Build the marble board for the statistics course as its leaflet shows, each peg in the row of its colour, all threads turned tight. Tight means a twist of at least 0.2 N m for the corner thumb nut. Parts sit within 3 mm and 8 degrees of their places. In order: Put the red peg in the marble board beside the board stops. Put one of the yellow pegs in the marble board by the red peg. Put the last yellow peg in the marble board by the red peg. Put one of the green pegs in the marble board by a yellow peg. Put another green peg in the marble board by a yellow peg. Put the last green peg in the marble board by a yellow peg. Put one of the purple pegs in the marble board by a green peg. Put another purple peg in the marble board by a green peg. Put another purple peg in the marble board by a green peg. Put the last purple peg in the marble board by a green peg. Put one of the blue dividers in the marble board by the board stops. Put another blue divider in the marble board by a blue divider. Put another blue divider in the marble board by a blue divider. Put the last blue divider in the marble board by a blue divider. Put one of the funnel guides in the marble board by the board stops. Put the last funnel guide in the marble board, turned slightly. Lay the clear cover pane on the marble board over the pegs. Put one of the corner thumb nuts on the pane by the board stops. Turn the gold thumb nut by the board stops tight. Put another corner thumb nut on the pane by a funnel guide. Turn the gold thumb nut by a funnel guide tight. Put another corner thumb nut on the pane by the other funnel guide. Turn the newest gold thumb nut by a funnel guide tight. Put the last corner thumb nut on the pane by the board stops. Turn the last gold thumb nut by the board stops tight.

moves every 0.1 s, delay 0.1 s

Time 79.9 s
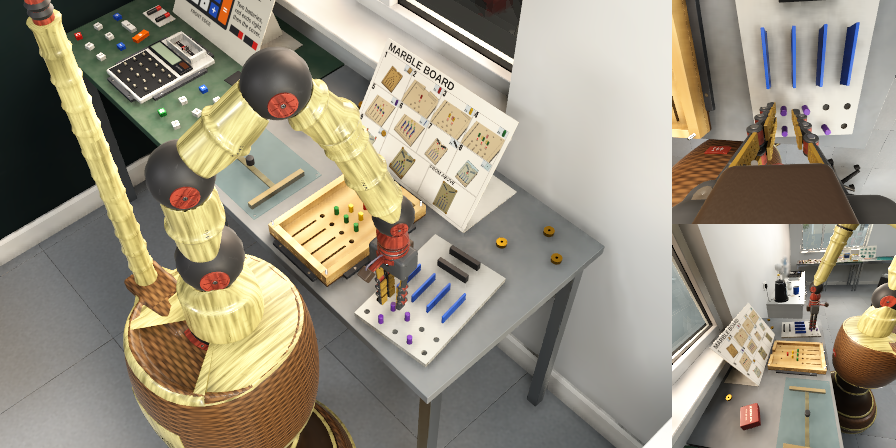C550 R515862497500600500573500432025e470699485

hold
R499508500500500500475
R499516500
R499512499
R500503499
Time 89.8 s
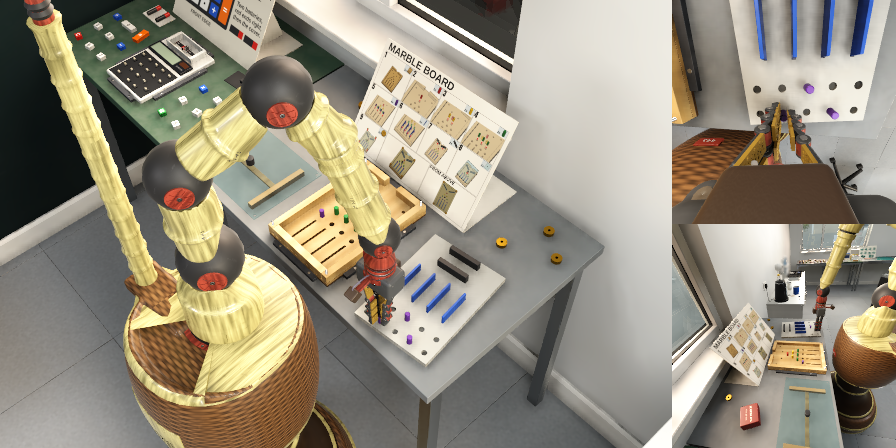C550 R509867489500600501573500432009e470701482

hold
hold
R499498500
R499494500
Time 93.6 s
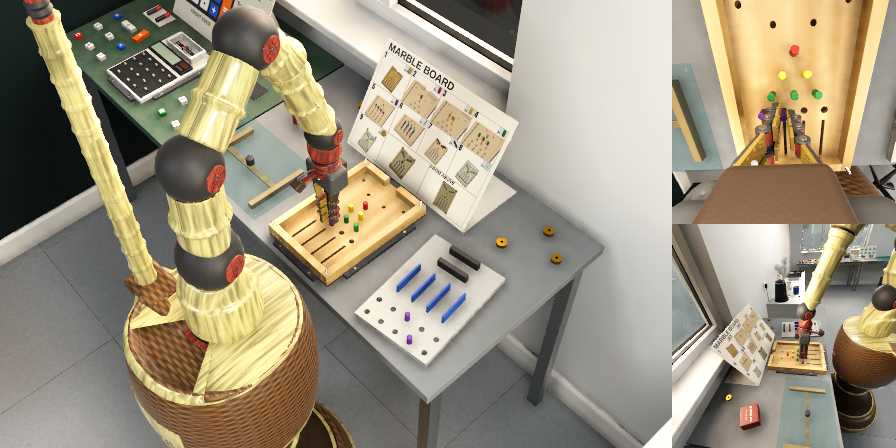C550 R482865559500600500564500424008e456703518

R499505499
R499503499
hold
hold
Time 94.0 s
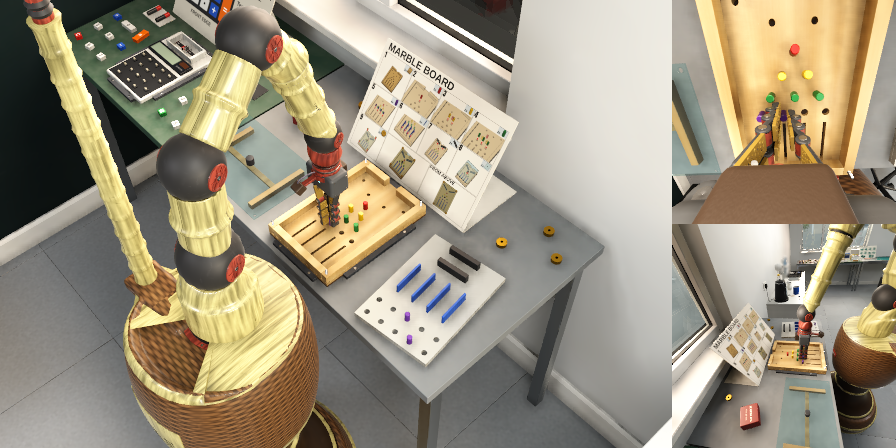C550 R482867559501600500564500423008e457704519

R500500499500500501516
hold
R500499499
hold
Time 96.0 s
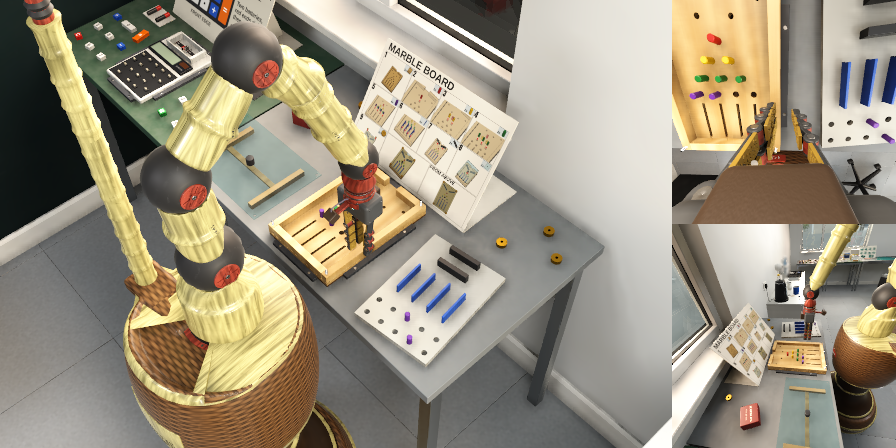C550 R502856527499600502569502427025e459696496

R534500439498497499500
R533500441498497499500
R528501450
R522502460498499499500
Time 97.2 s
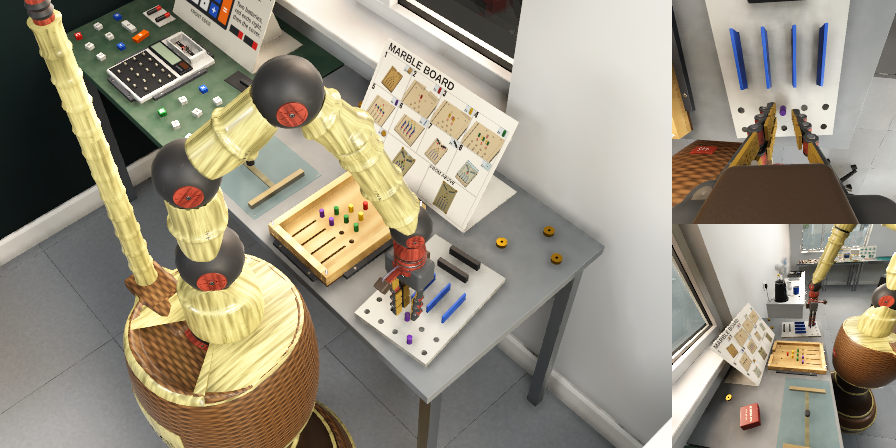C550 R523862489500600500573500432024e474701482

hold
hold
R499499500
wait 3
R498507500500500500475
R498515500
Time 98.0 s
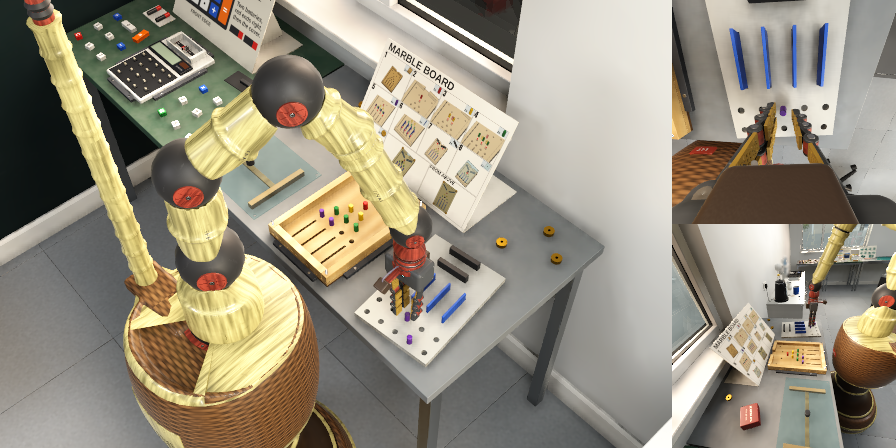C550 R523862490500600500573500432025e474701482

R498512500
R499504500
hold
hold
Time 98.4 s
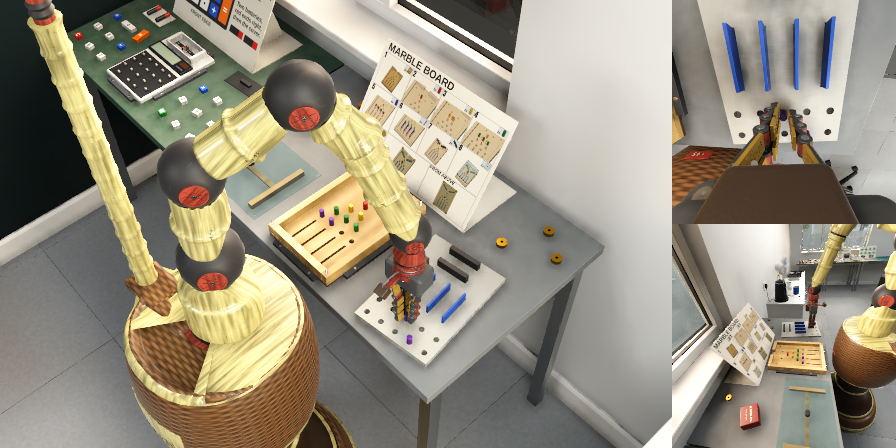C550 R523867490499600500573500432010e478703483

hold
hold
hold
R499498500
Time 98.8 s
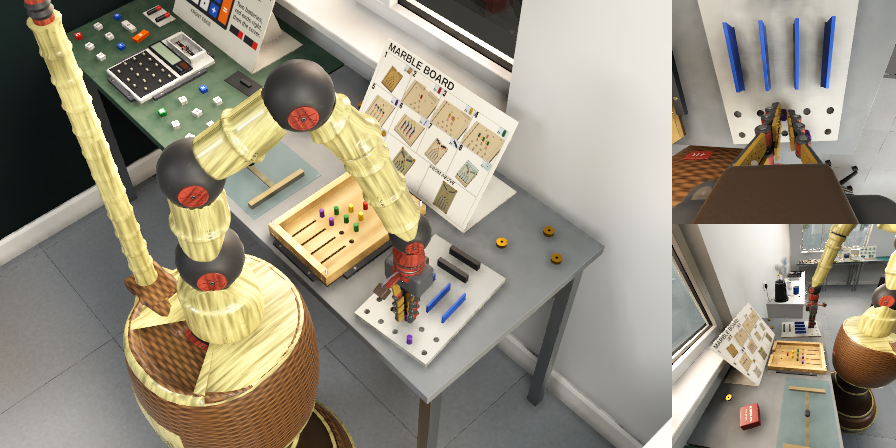C550 R523867490500600500573500432009e478703483

R499494500
R499489500
R497481502
R494476507
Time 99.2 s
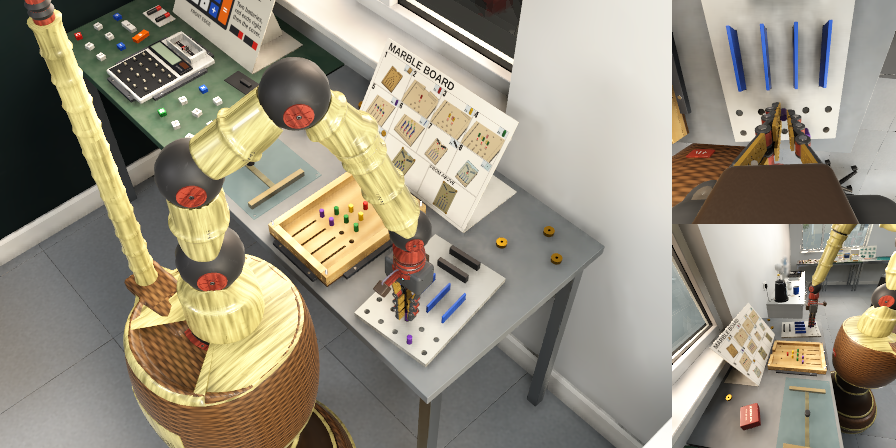C550 R523864490500600500573500432008e476702483

R488478519500501500500
R483484531500502500500
R477492542500502500500
R473497549501502501500
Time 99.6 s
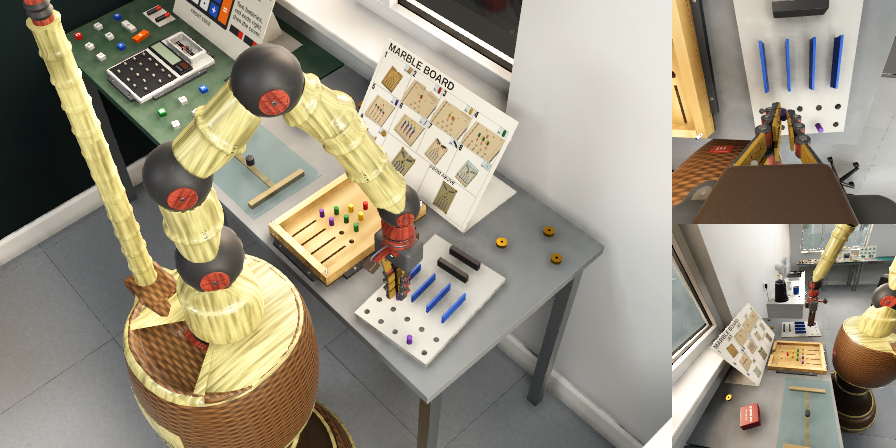C550 R517856500501600499572499430008e467697485

R470499551501503501500
R470499551502503501500
R470499552502503501500
R470499552502503501500
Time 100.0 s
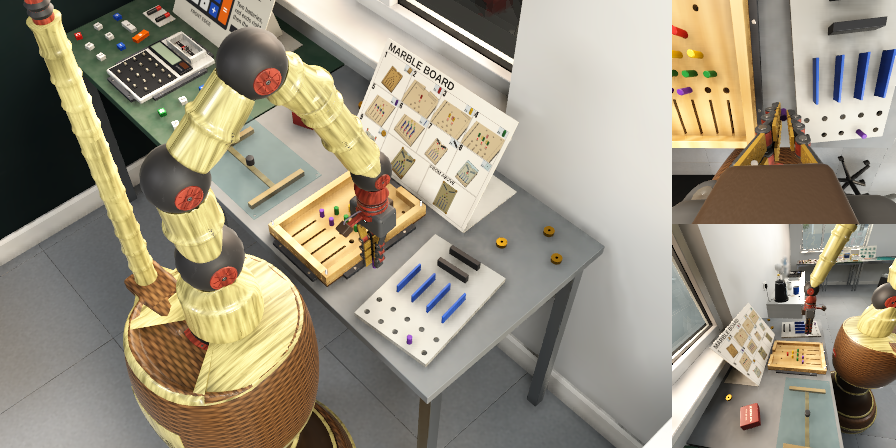C550 R505856522501600498569498427008e461696494

R471500551502502501500
R472500550502502501500
R475503543502503501500
R480506534
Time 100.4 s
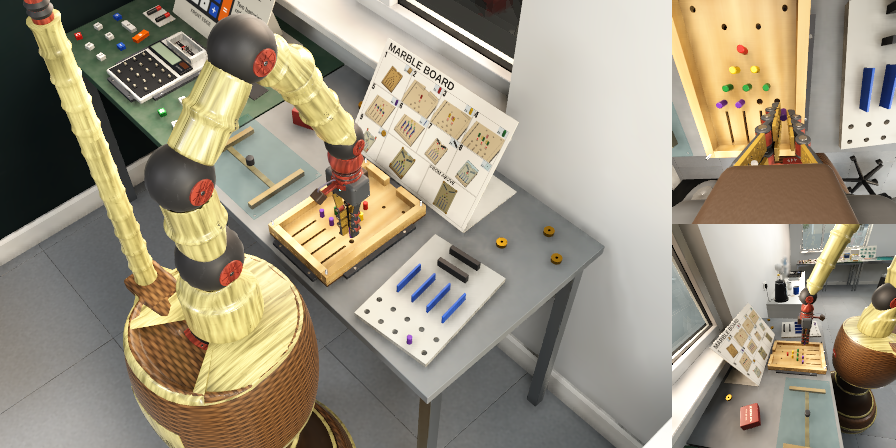C550 R493856544501600499566498425008e456697504

R487512521
R494516510
R498514502501501501500
R500509499
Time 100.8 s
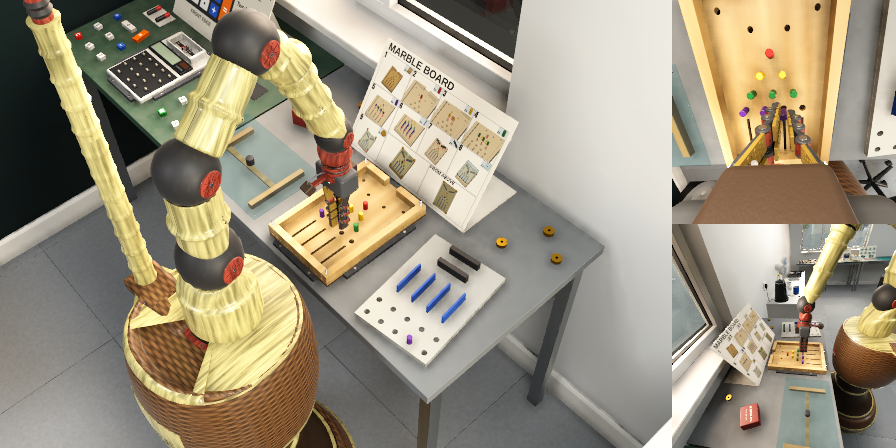C550 R488862552500600499565499424008e457701512

hold
hold
hold
hold
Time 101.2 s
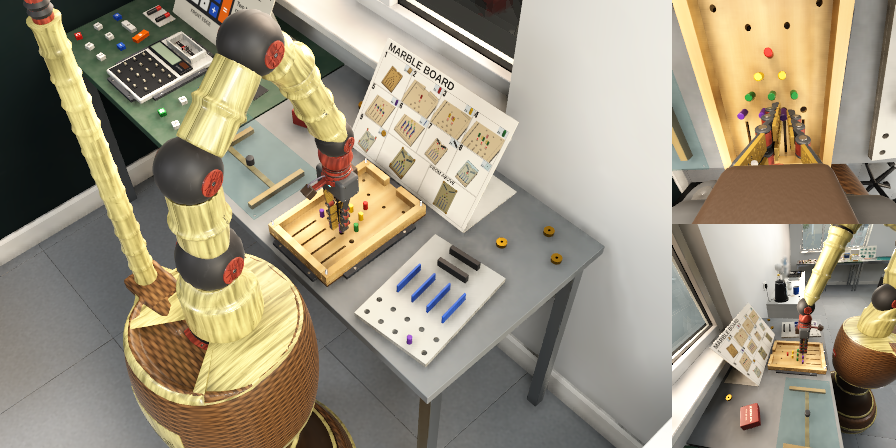C550 R488864552500600500564500423008e458702513

hold
hold
hold
R501499498
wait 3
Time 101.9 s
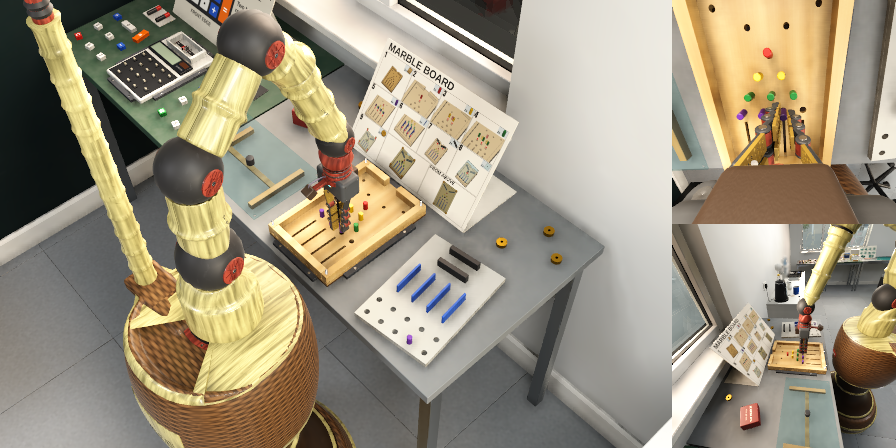C550 R488864552500600500564500423008e458702513

hold
R499500499
R499501499
R500503499
R500504498
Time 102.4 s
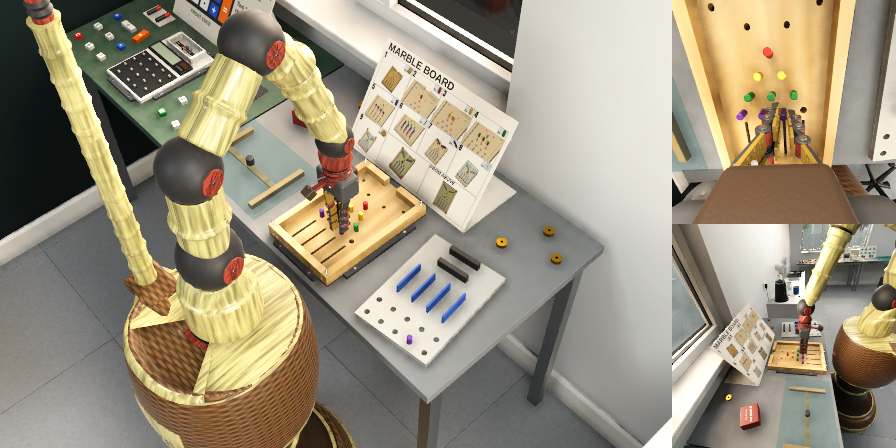C550 R488864552500600500564500423008e459702514

R500504498
R500505498
R500506499
R500503499
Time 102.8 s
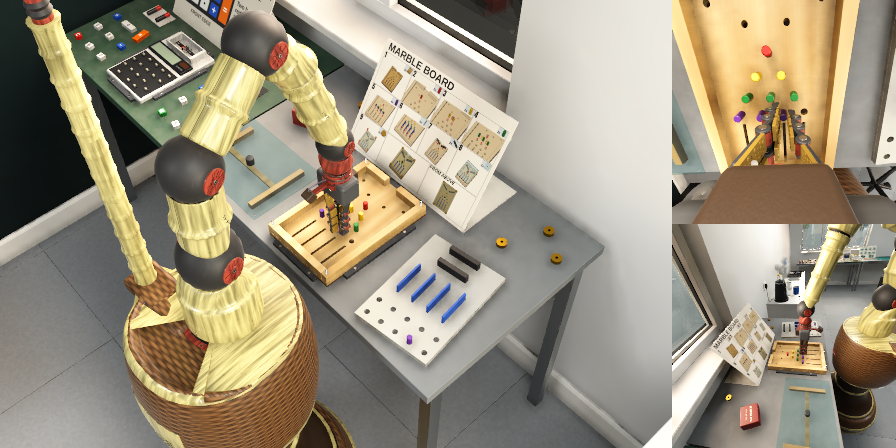C550 R488867552500600500564500423008e460704515

hold
hold
R500501499500500500516
hold
hold
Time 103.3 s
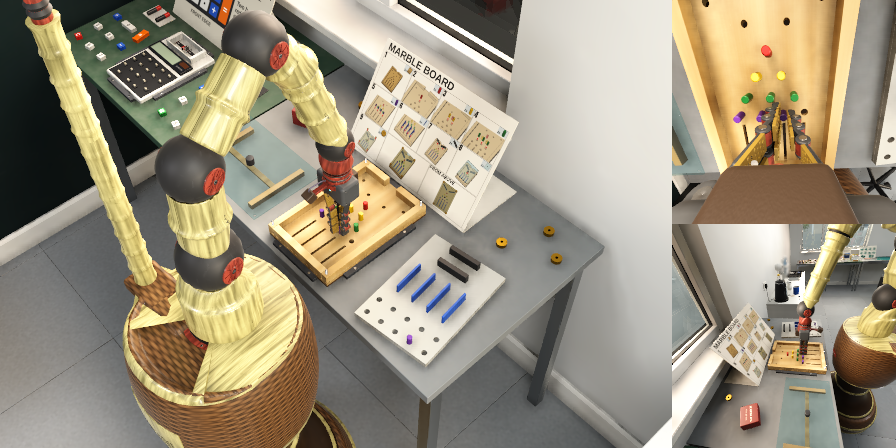C550 R488867552500600500564500423008e460704516

hold
hold
R500497499
hold
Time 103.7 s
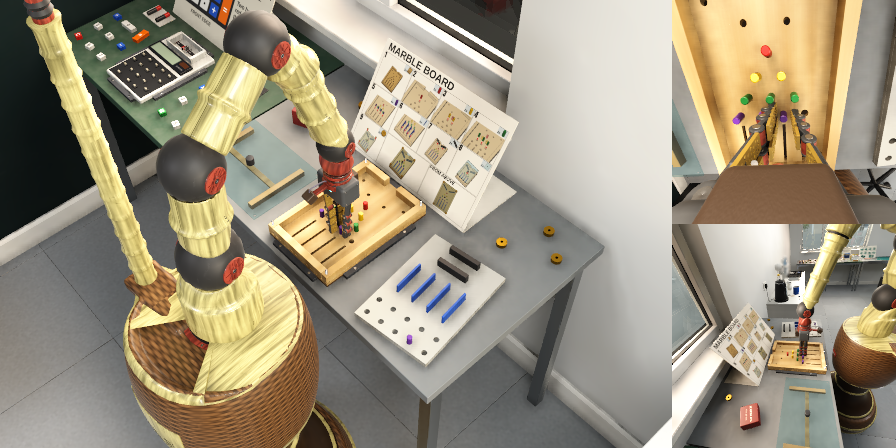C550 R488868552500600499564500423024e460704516

R500496498
R500493499
R500489499
R501482497
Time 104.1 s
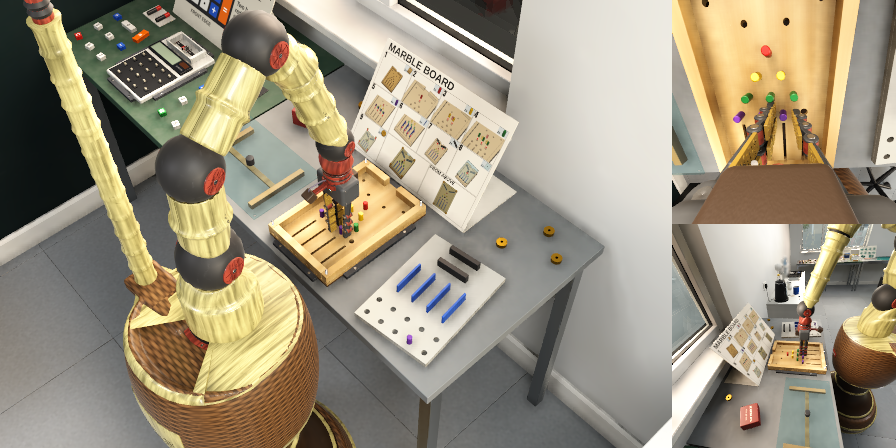C550 R488866552500600500564500423025e459703514

R503476492
R508478481501499500500
R513485468500498500500
R519492457
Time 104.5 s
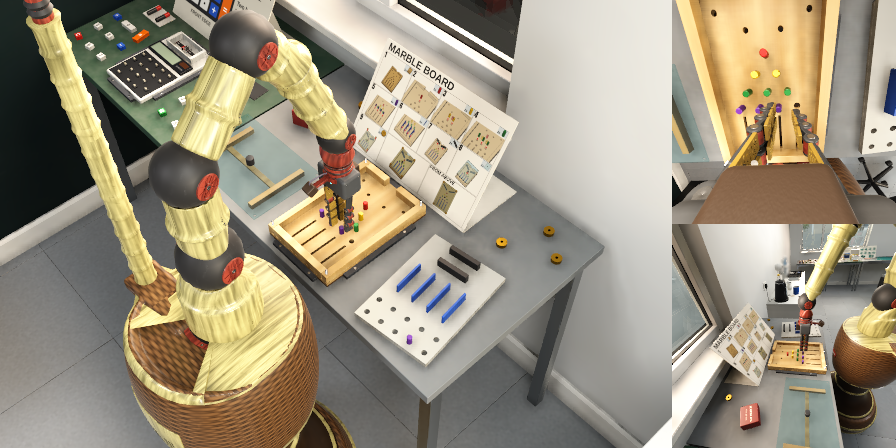C550 R490858548500600500565500424025e456698507

R524497449499498500500
R525499444499497500500
R525500443
R524500443499498499500
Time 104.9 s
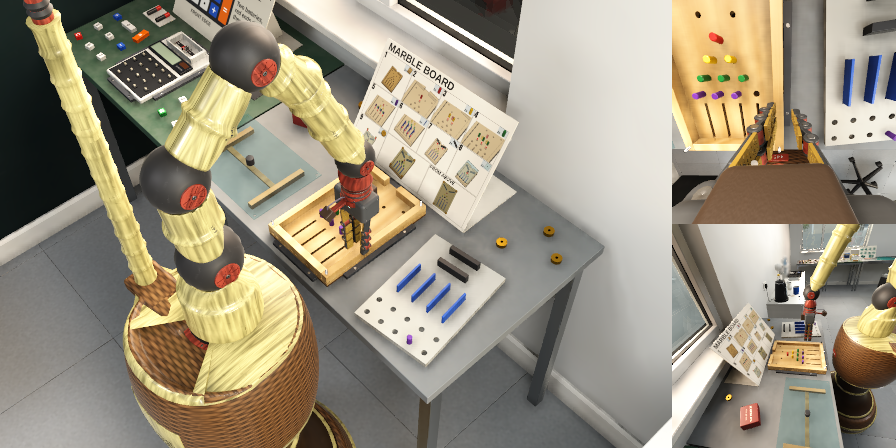C550 R500856528499600501568501426025e458696497

R524499443499497499500
R525499443498497499500
R525499443498498499500
R525499444498498499500
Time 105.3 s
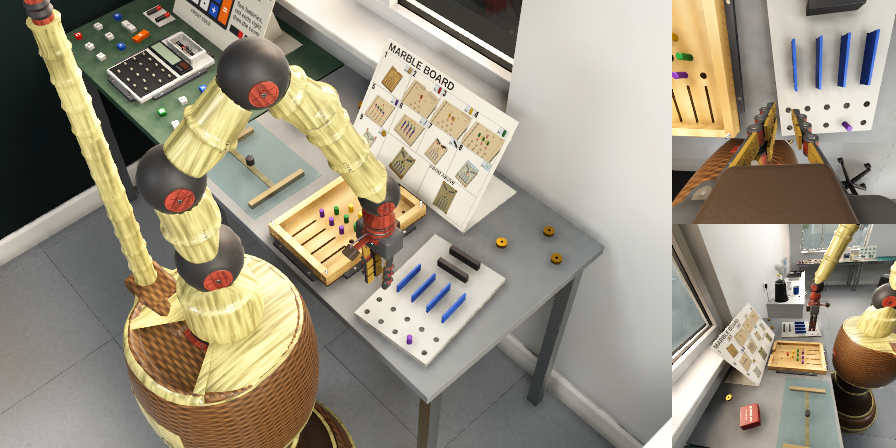C550 R510856504499600502570502429025e462696486

R524500446498498499500
R520501453498498499500
R515503463498498499500
R509507477
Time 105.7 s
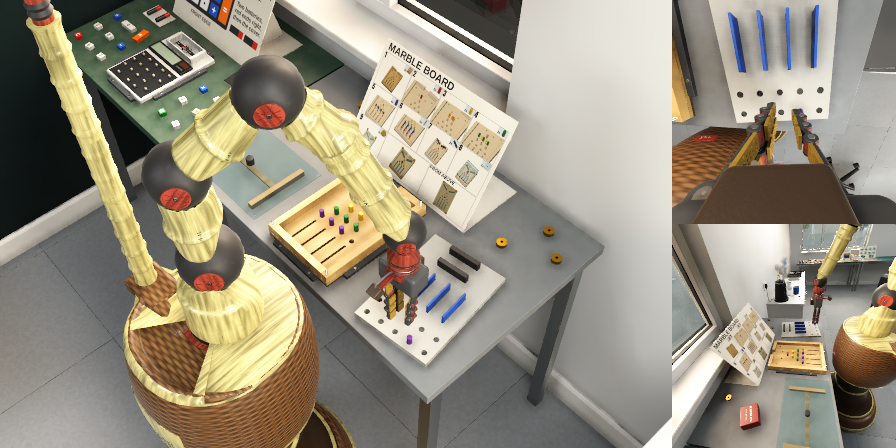C550 R520857481499600502572502431025e468697477

R504511490
R500510497
R499506499
R499502500
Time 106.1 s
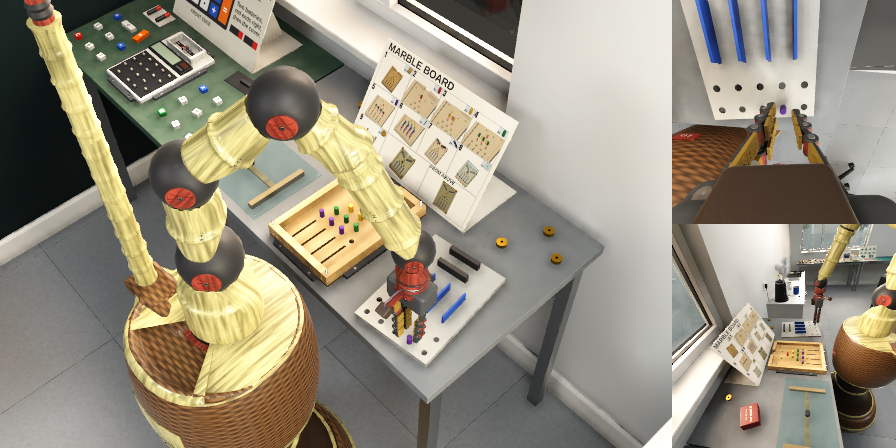C550 R523861475500600501573501432025e473700475

hold
hold
hold
hold
hold
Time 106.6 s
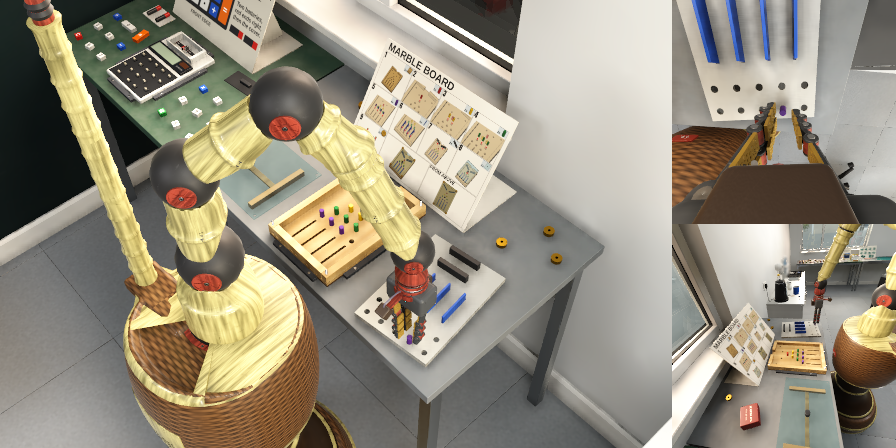C550 R523862475500600500573500432025e474700475

R498499501
hold
hold
hold
R498507500500500500475
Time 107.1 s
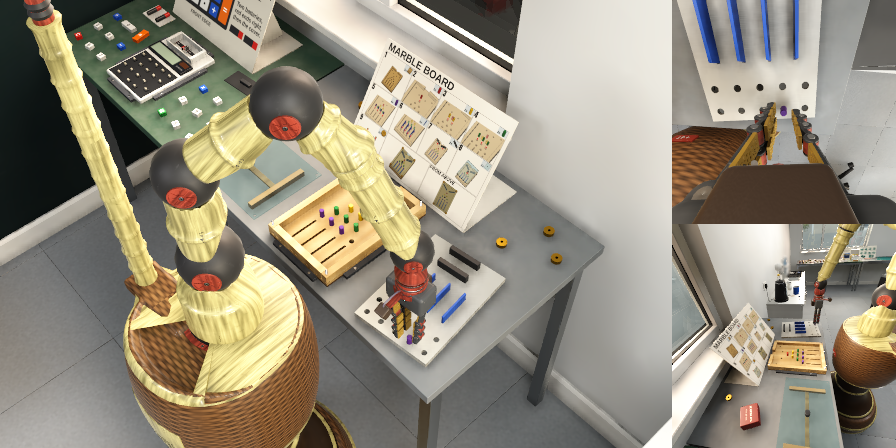C550 R523862475500600500573500432025e474700475

R498515500
R499512500
R500503500
hold
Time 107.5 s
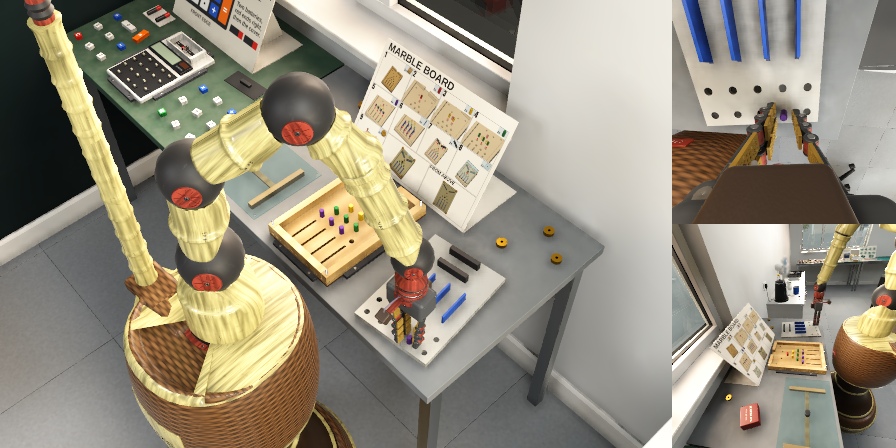C550 R523867475500600500573500432021e478703475

hold
hold
R499499500
hold
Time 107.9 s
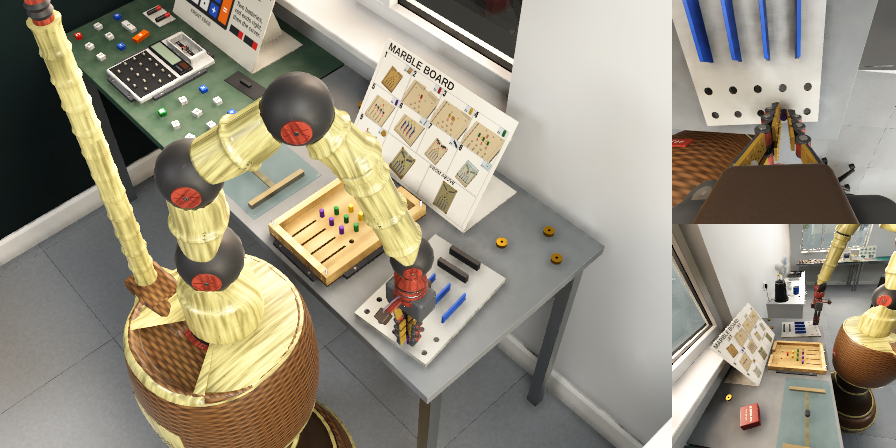C550 R523867475500600500573500432009e478703475

R499498500
R499494500
R498489500
R497481503
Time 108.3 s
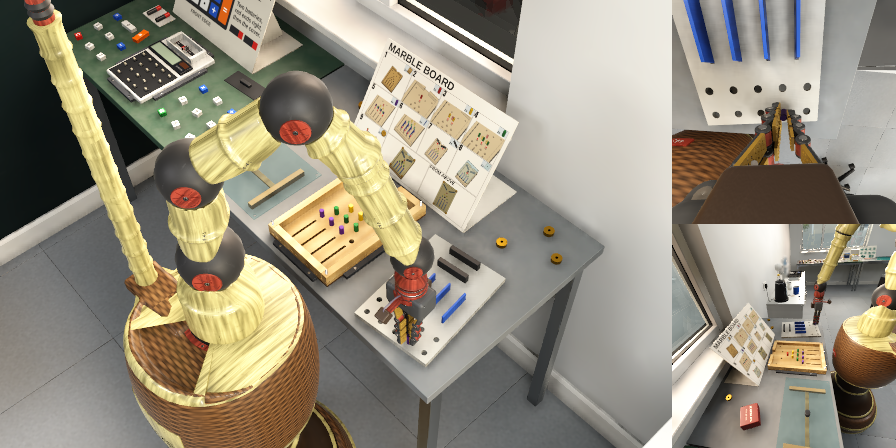C550 R523865475500600500573500432009e477703475

R496476508
R491478521500501500500
R485485534
R480492547500502501500
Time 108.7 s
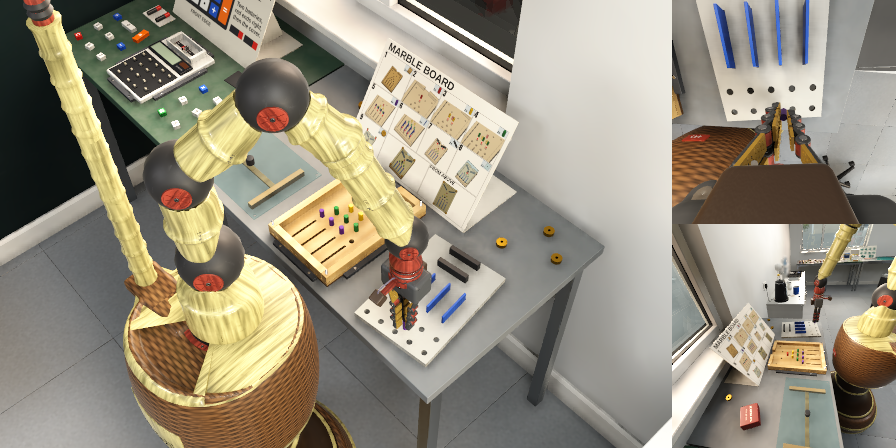C550 R519856484501600499572499431009e467697479

R476497555501503501500
R475499558501503500500
R475499558502503500500
R475499558502503501500
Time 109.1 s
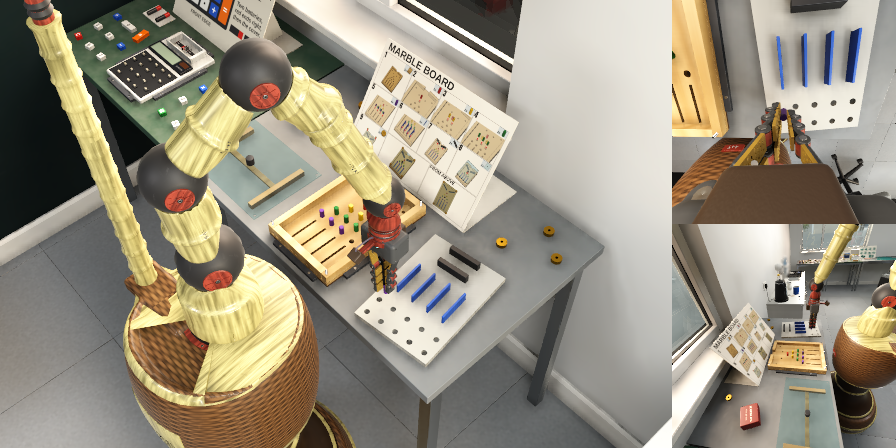C550 R511856505501600498569498428009e462696487

R475499558
R475499558502502501500
R475500556503503501500
R478503548503503501500
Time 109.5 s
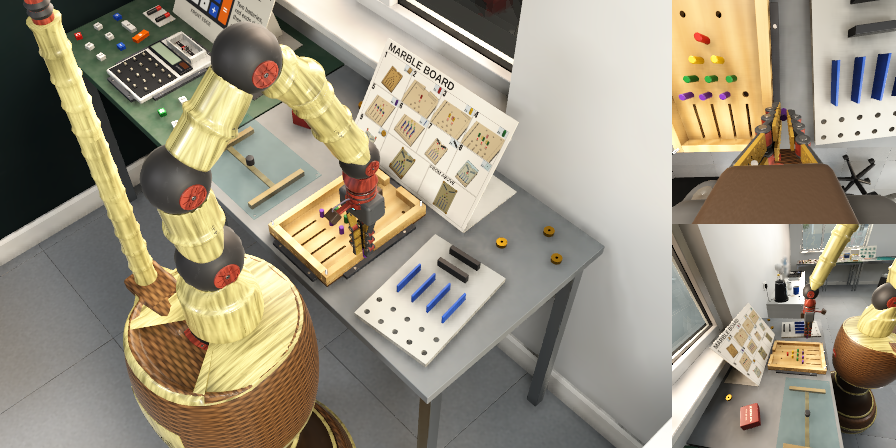C550 R500856530501600498567498426009e458696497

R483506538502502502500
R490512524
R495516511501501501500
R498514503
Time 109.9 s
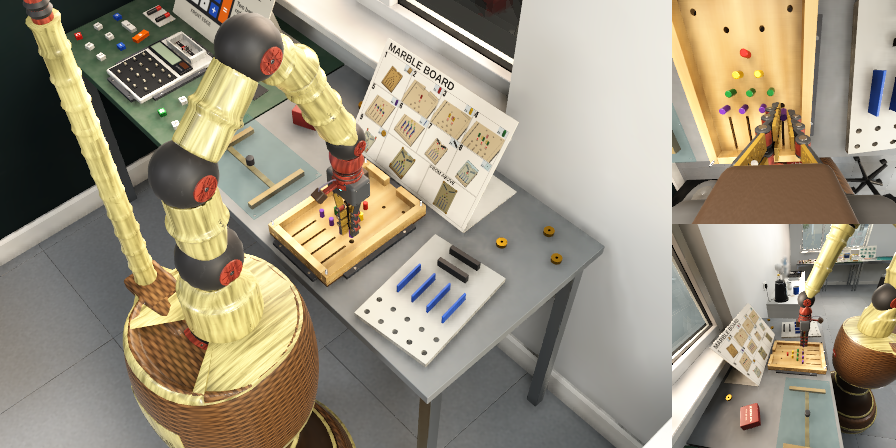C550 R494861545500600499565499424009e460700508

R499508500
R500503498501500500500
R500500498
hold
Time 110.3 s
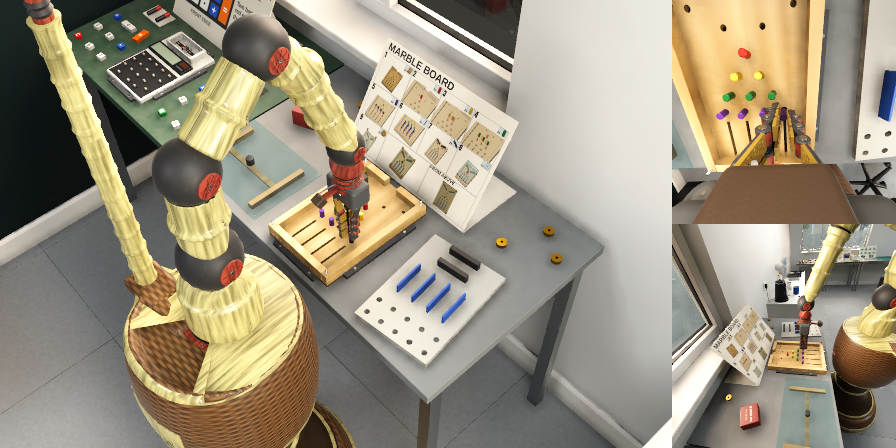C550 R494864545500600500565500424008e461702510

hold
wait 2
R501499498
hold
hold
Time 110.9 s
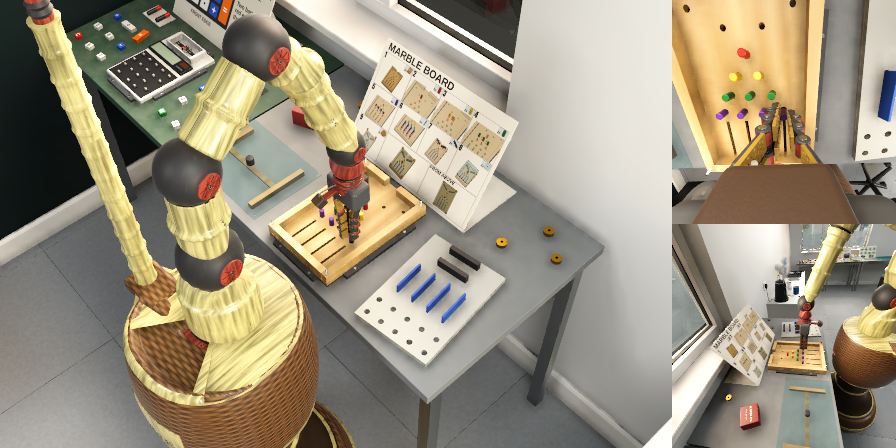C550 R494864545500600500565500424008e461702510

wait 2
R500500499
R500501499
R500503499
R500504499
